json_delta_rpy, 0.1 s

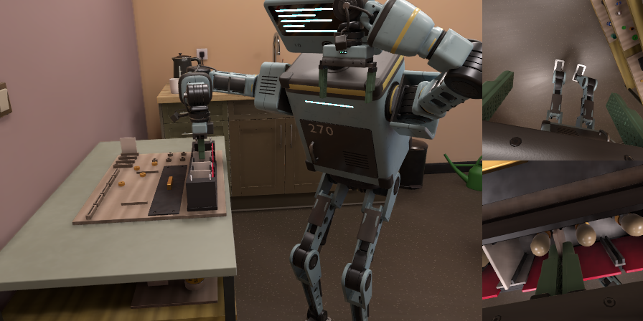R 418 -341 103, 0 0 -100, -73 -68 0, 3. L 401 161 353, 0 0 -100, 0 -100 0, 110. Base. Camera 1320 579 546, -72 -60 -34, -63 78 -3

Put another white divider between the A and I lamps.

{"right": {"position": {"x": -0.2, "y": 0.0, "z": -3.4}, "grip": 0.00}}
